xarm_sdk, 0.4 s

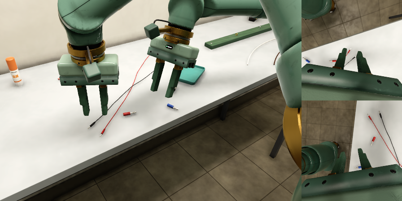R 478 176 110, -13 37 -92, 95 32 0, 35. L 491 350 115, -4 2 -100, 51 86 0, 29. Camera 74 494 460, 65 -46 -60, -56 -83 2
right.set_servo_cartesian([478.3, 176.0, 109.8, -179.8, -23.2, 108.5])
right.set_gripper_position(267)
left.set_servo_cartesian([490.9, 349.6, 115.3, -179.8, -2.7, 149.3])
left.set_gripper_position(221)

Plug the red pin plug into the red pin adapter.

right.set_servo_cartesian([512.3, 210.1, 82.9, -180.4, -28.7, 92.7])
left.set_servo_cartesian([517.6, 332.3, 86.4, -180.0, -3.4, 140.7])
